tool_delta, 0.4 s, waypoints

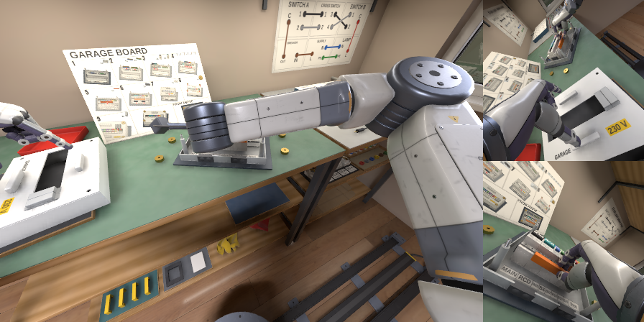R -54 262 410, 3 90 43, 6 -43 90, 4, tips 15 39 123, 24 57 126, 7 58 125, -10 41 57, -21 40 52. L -458 222 275, 2 100 1, -83 2 -55, 72, tips 15 13 123, 15 -106 124, 6 -44 74, -10 -40 67, -21 -39 60. Base. Head -2 41. Camera 336, 0 66 75, 100 0 0

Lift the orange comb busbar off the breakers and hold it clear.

R500505490500500500496t508545469i494472485m497477486r500503499l500501499 L501500500500500500501t501500501i500500500m500500500r500500500l500500500
